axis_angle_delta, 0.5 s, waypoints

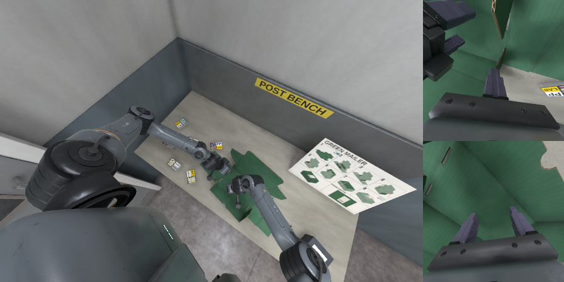R 353 13 36, 3 0 -100, -85 53 -3, 69. L 401 119 93, 41 -33 -85, 9 94 -32, 0. Base. Camera 198 45 940, 26 30 -92, 76 -65 0

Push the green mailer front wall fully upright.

right position: -2.2 -5.0 9.1; rotation: -0.09 -0.27 0.96 20.5; gripper: 6.1
left position: 0.3 0.1 -0.5; rotation: 0.73 -0.68 0.05 0.6
base: 0.0 0.0 0.0
